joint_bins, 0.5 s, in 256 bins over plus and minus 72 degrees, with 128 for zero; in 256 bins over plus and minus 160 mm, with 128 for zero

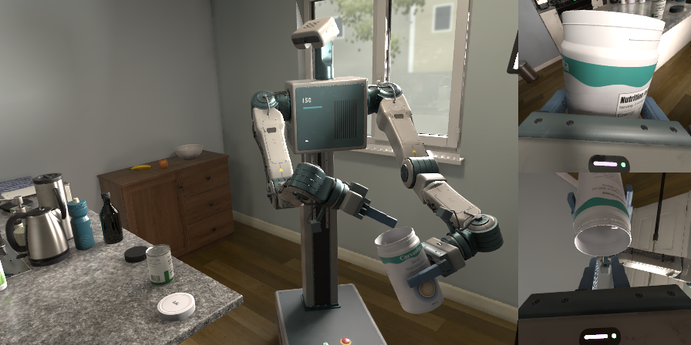R joints 52 -3 64 57 -93 -77, 776 -28 247, 16 86 -48, -97 5 -23, 20. L joints 59 -4 28 -114 82 -105, 807 -1 124, 7 -92 -37, -97 2 -24, 93. Torso joints 791. Camera 1565 -358 617, -96 5 -28, 7 100 -6

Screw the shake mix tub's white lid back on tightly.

128 128 129 128 128 128 47 128 128 128 128 128 128 194 128
